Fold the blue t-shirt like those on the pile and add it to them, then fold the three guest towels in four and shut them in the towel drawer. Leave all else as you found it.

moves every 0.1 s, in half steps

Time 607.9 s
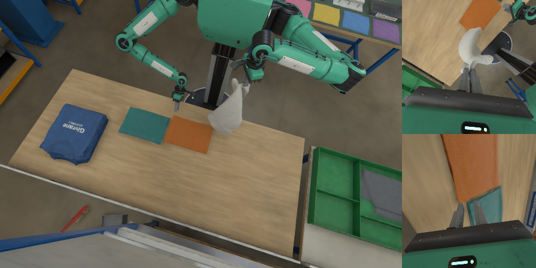C568 R480811412485581443480441422023e411723470 L562685381500600500475500597004e652651377

hold
hold
hold
hold
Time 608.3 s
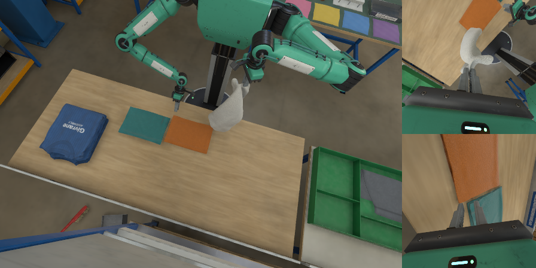C568 R480811412485581443480441422023e411723470 L562685381500600500475500597004e652651377

hold
hold
hold
hold
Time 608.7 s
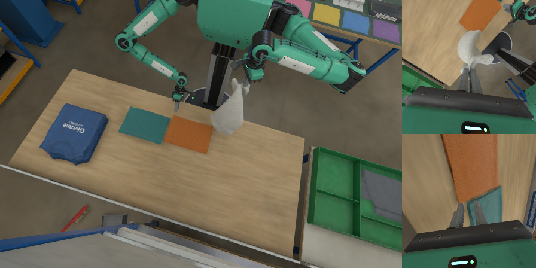C568 R480811412485581443480441422023e411723470 L562685381500600500475500597004e652651377

hold
hold
hold
hold
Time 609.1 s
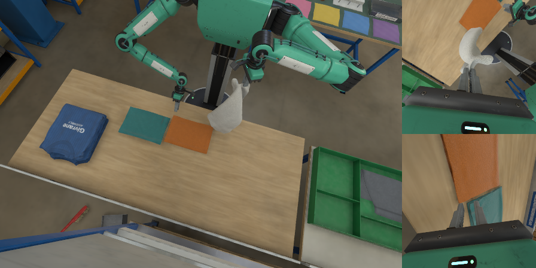C568 R480811412485581443480441422023e411723470 L562685381500600500475500597004e652651377

hold
hold
hold
hold
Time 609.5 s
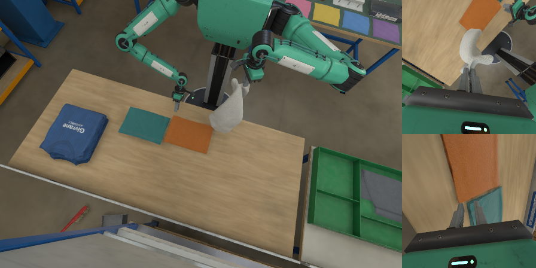C568 R480811412485581443480441422023e411723470 L562685381500600500475500597004e652651377

hold
hold
hold
hold
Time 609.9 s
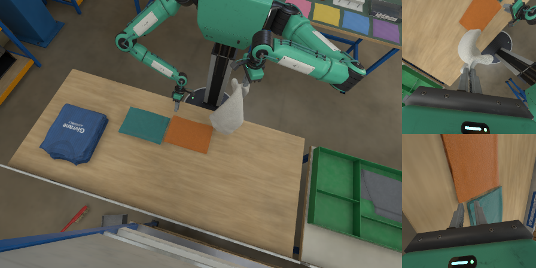C568 R480811412485581443480441422023e411723470 L562685381500600500475500597004e652651377

hold
hold
hold
hold
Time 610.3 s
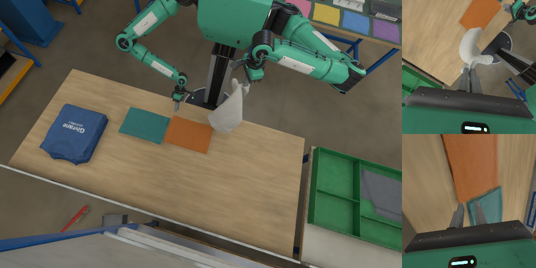C568 R480811412485581443480441422023e411723470 L562685381500600500475500597004e652651377

hold
hold
hold
hold
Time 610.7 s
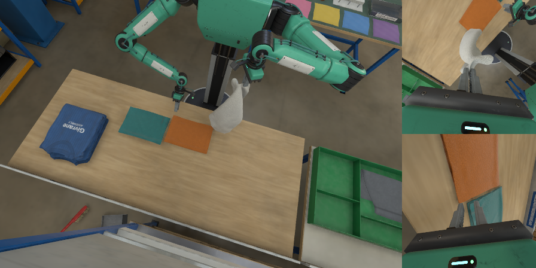C568 R480811412485581443480441422023e411723470 L562685381500600500475500597004e652651377

hold
hold
hold
hold
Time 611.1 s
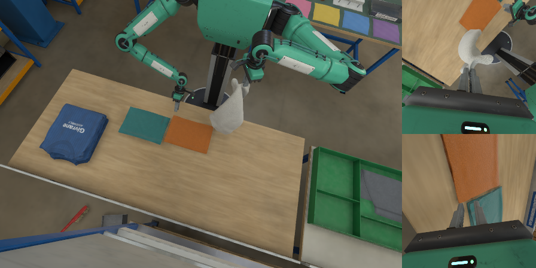C568 R480811412485581443480441422023e411723470 L562685381500600500475500597004e652651377

hold
hold
hold
hold
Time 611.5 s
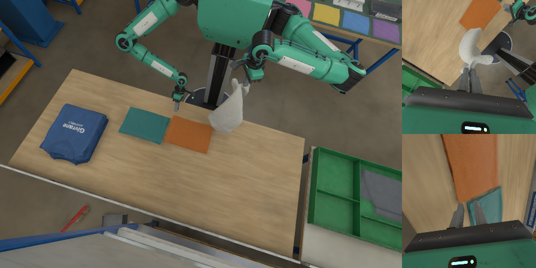C568 R480811412485581443480441422023e411723470 L562685381500600500475500597004e652651377

hold
hold
hold
hold
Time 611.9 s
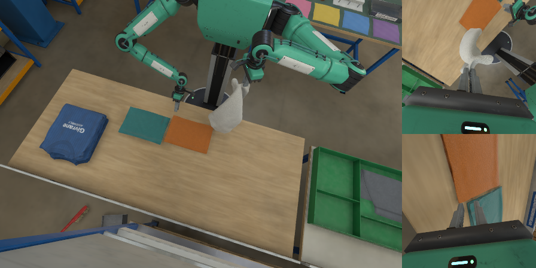C568 R480811412485581443480441422023e411723470 L562685381500600500475500597004e652651377

hold
hold
hold
hold
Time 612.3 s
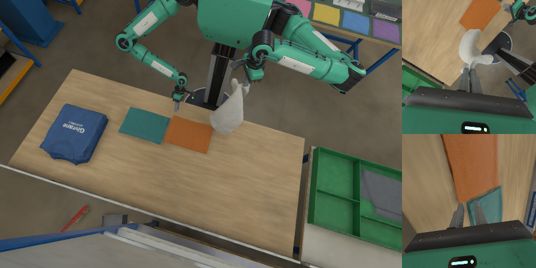C568 R480811412485581443480441422023e411723470 L562685381500600500475500597004e652651377

hold
hold
hold
hold
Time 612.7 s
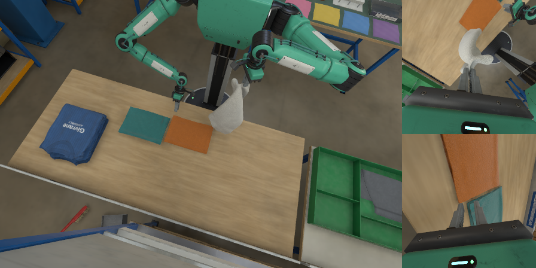C568 R480811412485581443480441422023e411723470 L562685381500600500475500597004e652651377

hold
hold
hold
hold
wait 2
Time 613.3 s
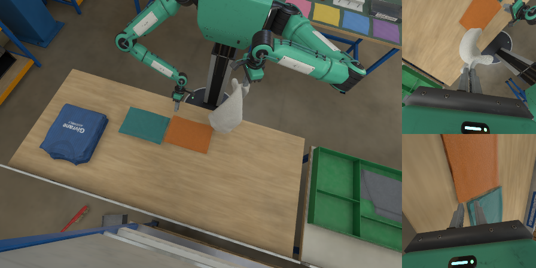C568 R480811412485581443480441422023e411723470 L562685381500600500475500597004e652651377

hold
hold
hold
R502492501499498497500 L501498503502508501500e501492503
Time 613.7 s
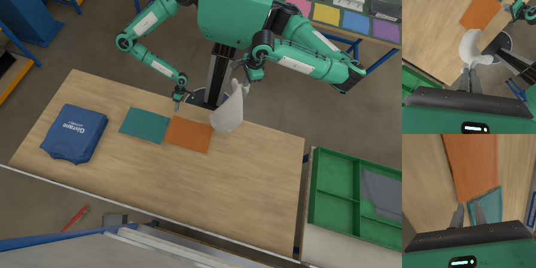C568 R480811412485581443480441422023e411723470 L562685381500600500475500597004e652651377

R503486499497498496503 L501498503502514501500e503488504
R504480497497496494500 L501496503500520500500
R506476497496494491500 L501496503499528502500
R507472495494494490500 L501498503500532500500
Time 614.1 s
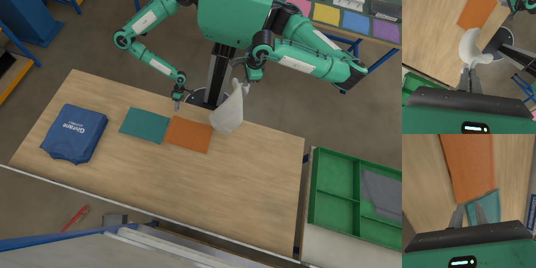C568 R480807411491580441480440422026e409721471 L562685381500600500490500599004e652650378

R507468495492494489500 L501498503500534500500
R508466493493494487500 L499498502500534500500
R508468493495494488500 L501496503500534500500e499492502
R513466493495492488503 L501496503498536499500
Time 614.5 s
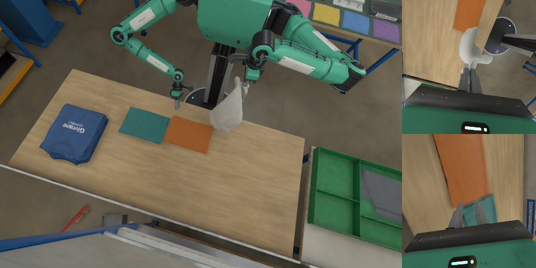C568 R482801410499578438478439424026e405717474 L561685381500600501512499599004e652650377

R513464493492492489500 L501496503497536501500
R514464491492494489500 L501498503500534500500
R512464491495494488500 L501498503500534500500e498500499
R514462491495492488500 L501498503500534500500e501488503
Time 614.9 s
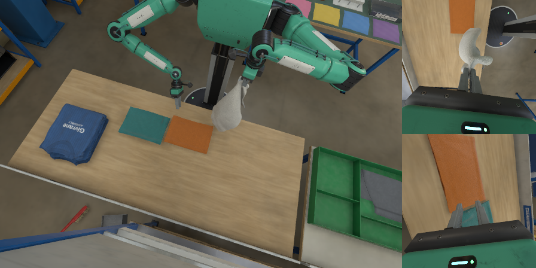C568 R485792408510574434476437426029e402713476 L561685381500600500541500591004e652651377

R515462492495492488500 L501498503500534500500e503480506
R515462492496492486500 L501498503500534500500
R516460491498490483503 L501498503500534500500
R516460488502488479500 L501498503500534500500
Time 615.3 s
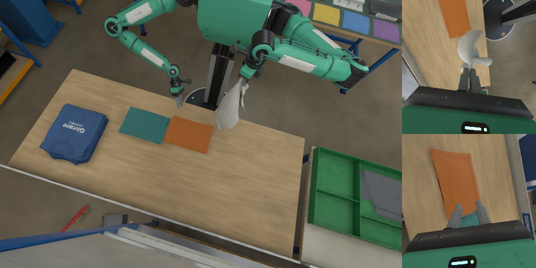C568 R488784405522571433475438426032e400708478 L561685381500600500563500578004e652649378

R518456487506486476500 L501498503500536500500
R523454487507486474500e485454485 L501498503499536502500e498502499
R524452486507486474500e488452480 L501498503499534502500
R525450484507486474500e490456481 L503498504500534500500
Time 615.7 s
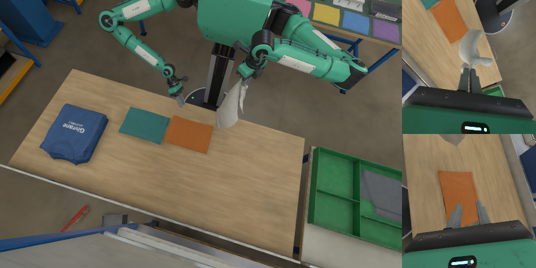C568 R492775402542568440472447420032e397699476 L561685381500600500581500559004e652649378

R526450485507484474503 L503498504500534500500
R525452487507484474500 L501500503500534500500e497496501
R526450485506486476500 L499498502500534500500e504482505
R528452486508486477500 L501498503500534500500
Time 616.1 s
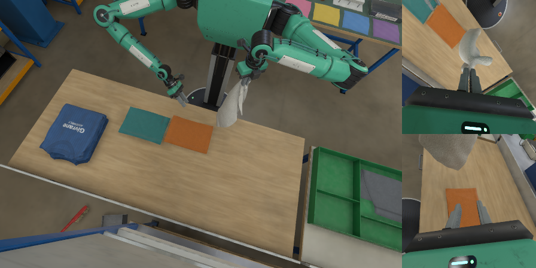C568 R498764398561561449472457414035e395689471 L561685381500600500593500536004e652648378

R528454486507484474500 L503498504498534499500
R525458487507486474500 L503498504500534500500
R525462487508486477500 L502498501500536500500
R525464488507486479500 L501498503500536500500e499506497
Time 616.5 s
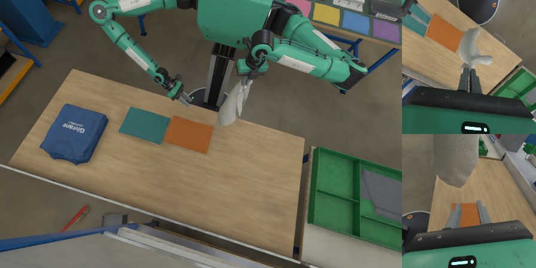C568 R503756396575552459474466410035e398675458 L561685381500600500599500514004e651649378

R524466490508486481500 L501498503500534500500
R523470492510486482500 L500498504500534500500
R524470493510488485500 L500498504500534500500
R524472493510488485500e524476460 L501498503500534500500e498502499
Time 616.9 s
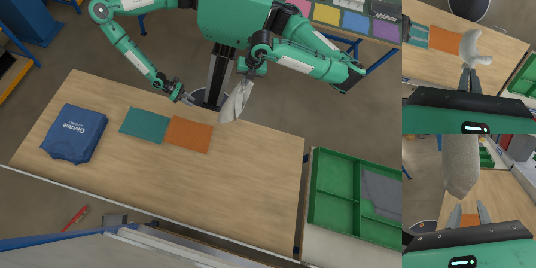C568 R509749393586542471480477405035e404664447 L560685381500600500599500485004e651651377

R524472493509488484503e519490469 L501498503500534500500e501490503
R522472494509488484500e516496475 L500498504499534502500
R522472494509488484500e515500476 L500498504499534502500
R523476494510488485500e514510478 L501498503500536500500
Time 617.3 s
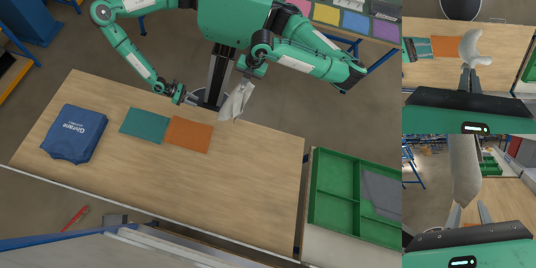C568 R514743391593533482486486402038e407663442 L560685382500600500592500460004e651650377

R524478493510488485500e513518480 L501498503501536498500
R522478494509488484500e512522482 L499498502500534500500e499492502
R521480495509488484500e512526482 L499498502500534500500e502480505
R521480495508488486500e510530485 L500498504500532500500e501488503
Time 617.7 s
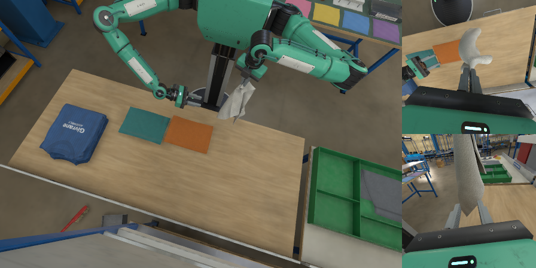C568 R518738389597523493494494400038e409667438 L560685381500600500578500437003e651648378

R520484497508490486500e509532487 L502498505500528500500e498500499
R514488499507492488500e513524484 L501498503500524500500
R512492499505494491500e513512484 L499498502500518500500
Re507508492 L501498503500510500500
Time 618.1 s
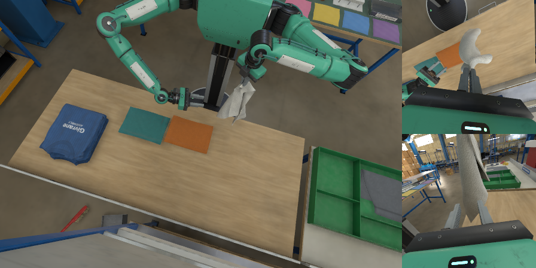C568 R522736388599515501501500400038e411671436 L560685381500600500566500425003e651648378

hold
hold
R501496503 L500498504
hold
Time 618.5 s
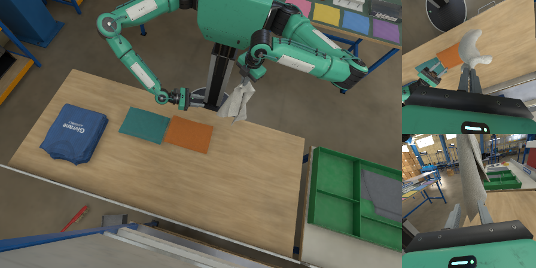C568 R522736388599514501501500400038e411672436 L560685382500600500565500424003e651648378

hold
hold
hold
hold
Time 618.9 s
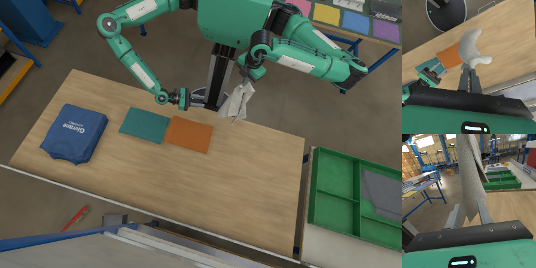C568 R522736388599514501501500400038e411672436 L560685381500600500565500424003e651648378

hold
hold
hold
hold
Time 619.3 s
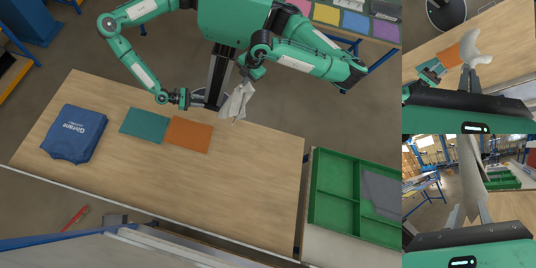C568 R522736388599514501501500400038e411672436 L560685382500600500565500424003e651648378

hold
hold
hold
R503496490500496500500
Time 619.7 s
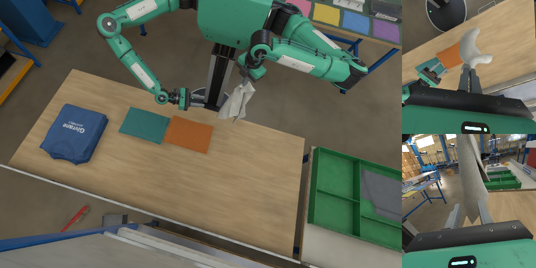C568 R522736388599514501501500400038e411672436 L560685382500600500565500424003e651648378

R508494477500490500500
R515492465500486500500
R520492454501482498500
R528490449501478498500
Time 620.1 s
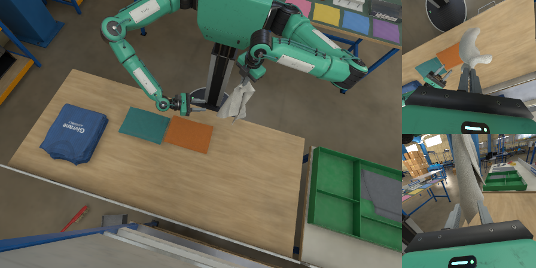C568 R524735380598514511511500401038e419671427 L560685382500600500565500424003e651648378

R534490450500476500497
R542488457498474499500
R550490463496472495500
R555492470490474493500e589520446
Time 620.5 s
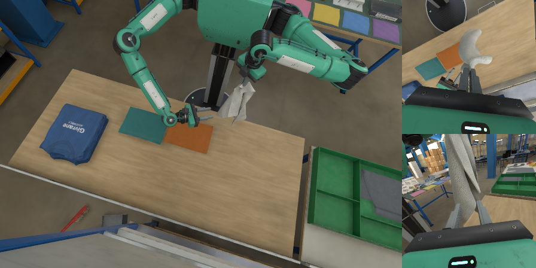C568 R531733370595513528528499404035e436672414 L560685381500600500565500424003e651648378

R559492475484476491500e587522454
R557492479484478491500
R552494485486482492500
R541494491489486494500
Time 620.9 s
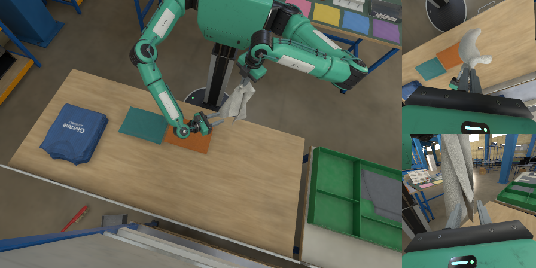C568 R545732364589511545546487412035e453677406 L560685381500600500565500424003e651648378

R530496496491490495500
R516498500
R504498502
R498498504500500500500
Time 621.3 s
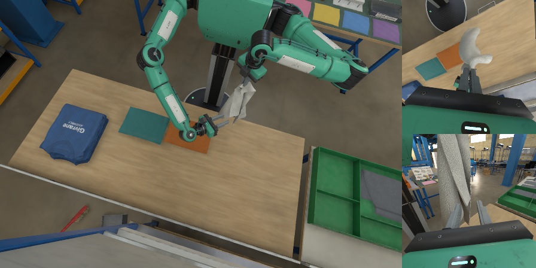C568 R550732363587511549550482415035e458679404 L560685381500600500565500424003e651648378

hold
R498498504
hold
hold
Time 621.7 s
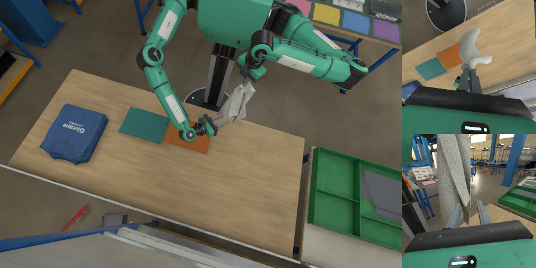C568 R550732363587511549550482415035e458679404 L560685381500600500565500424003e651648378

hold
hold
R502500508
R507504513
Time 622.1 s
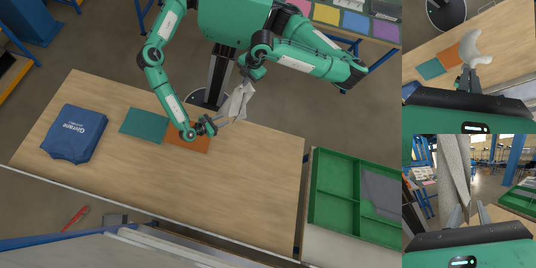C568 R550732363587511549550482415035e458679404 L560685381500600500565500424003e651648378

R514506517
R520508522
R523506524
R524504522
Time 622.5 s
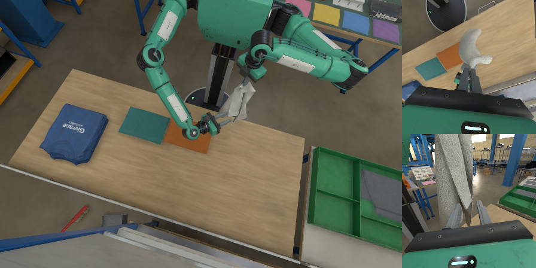C568 R553734366587511549550482415035e458680404 L560685381500600500565500424003e651648378

R527502521
R526502519
R522500514
R515498510e515502494
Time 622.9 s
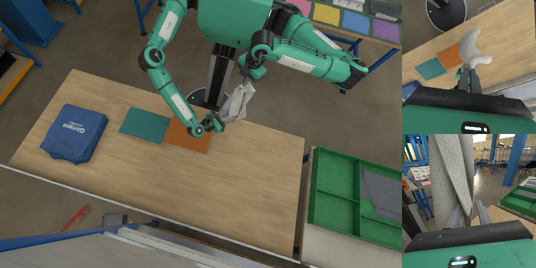C568 R560734370587511549550482415035e460680404 L560685381500600500565500424003e651648378

R506498506e511500497
Re508502498
hold
hold
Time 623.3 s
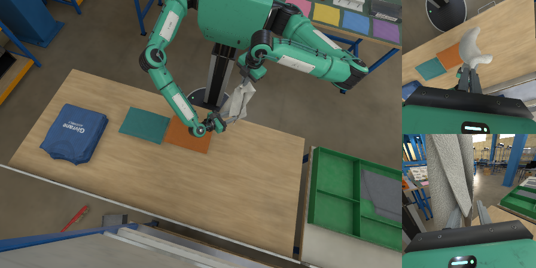C568 R561734370587511549550482415035e461679403 L560685381500600500565500424003e651648378

hold
hold
R497498505
hold
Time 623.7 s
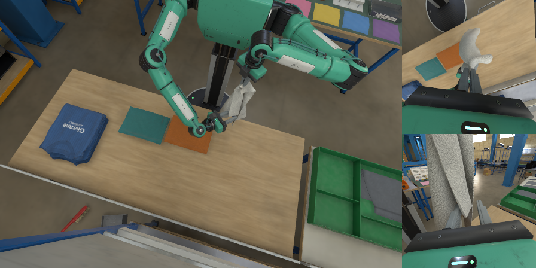C568 R561735370587511549550482415035e461679403 L560685381500600500565500424003e651648378

R495498504
hold
hold
hold
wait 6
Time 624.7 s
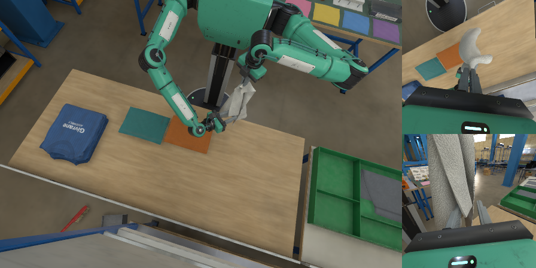C568 R560735371587511549550482415035e460679403 L560685381500600500565500424003e651648378

R499498506500500500487
R496498507500500500476
R496498507
hold
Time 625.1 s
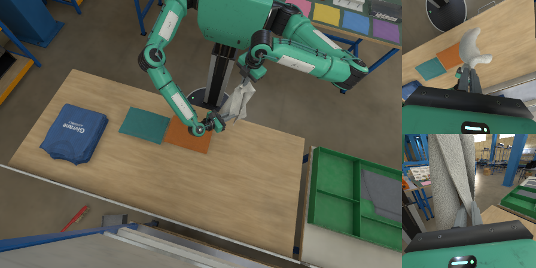C568 R560735371587511549550482415011e460679404 L560685381500600500565500424003e651648378

hold
R498498504500500500495
R498498504500500500495
hold
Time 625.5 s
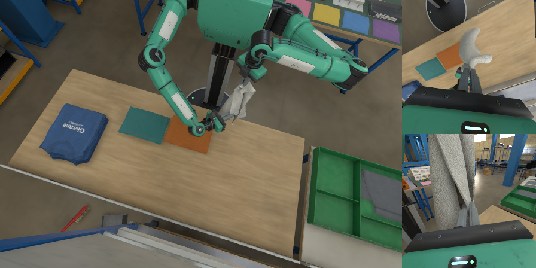C568 R560735371587511549550483415004e460679404 L560685381500600500565500424003e651648378

hold
hold
hold
hold
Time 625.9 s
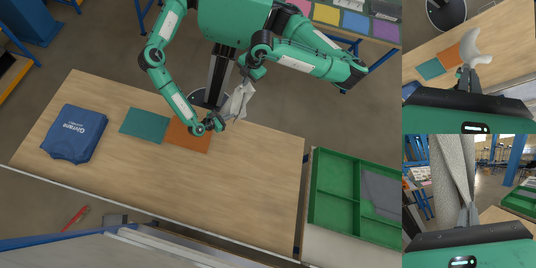C568 R560735371587511549550483415004e460679404 L560685381500600500565500424003e651648378

hold
hold
hold
hold
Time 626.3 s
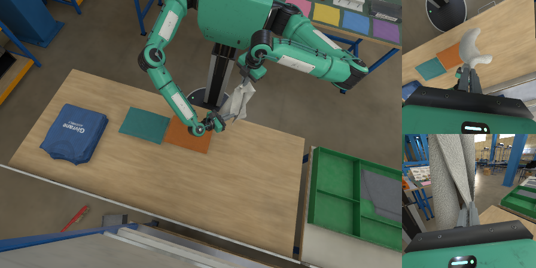C568 R560735371587511549550483415004e460679404 L560685381500600500565500424003e651648378

hold
hold
hold
hold
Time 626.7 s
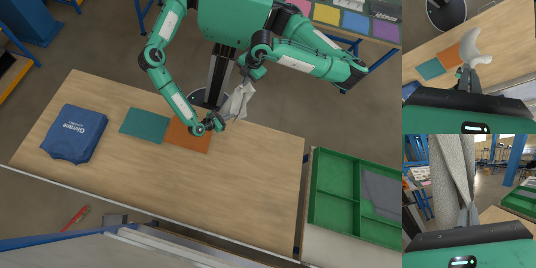C568 R560735371587511549550483415004e460679404 L560685381500600500565500424003e651648378

hold
hold
hold
hold
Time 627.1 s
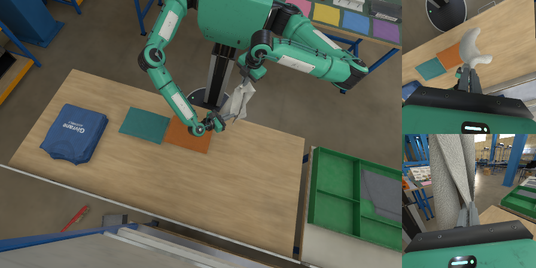C568 R560735371587511549550483415004e460679404 L560685381500600500565500424003e651648378

hold
hold
hold
hold
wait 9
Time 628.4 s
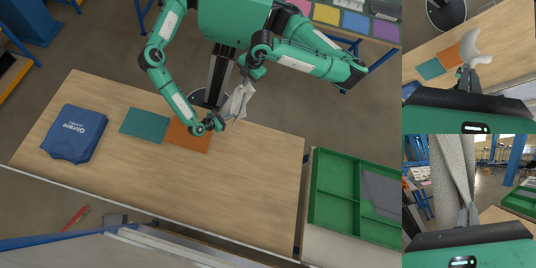C568 R560735371587511549550483415004e460679404 L560685381500600500565500424003e651648378

hold
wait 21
R494498506500506500500 L501498503
R489496508501514503500 L503496504
R484494509503520504500 L503496504500502500500
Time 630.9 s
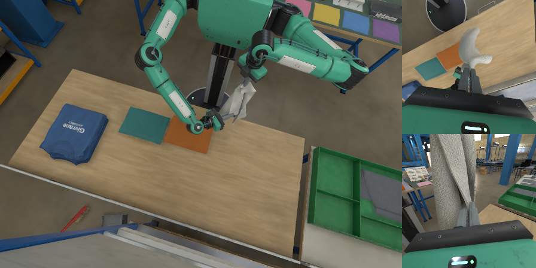C568 R559734372590511543544484412004e456678405 L561685381500600500565500424003e651648378

R481494510502526505500 L505496503
R479494509501530507500 L508496502498502499500
R479494509502534505500 L508496502498504499500
R478494511503534506500 L508496502
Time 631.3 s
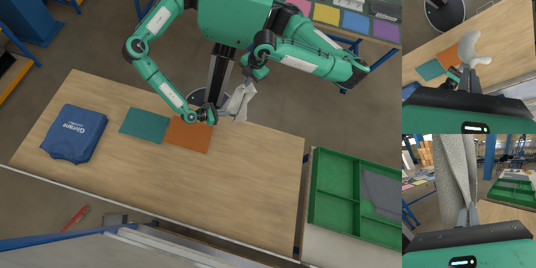C568 R555733374597515521523487404004e442675410 L563684381500600500563500422003e653648378

R478492511502534508500 L508496502500502500500
R481490510501534507500 L511496501500502500500
R484492509502532505500 L510498503500504500500
R484492509499532506500 L510498503
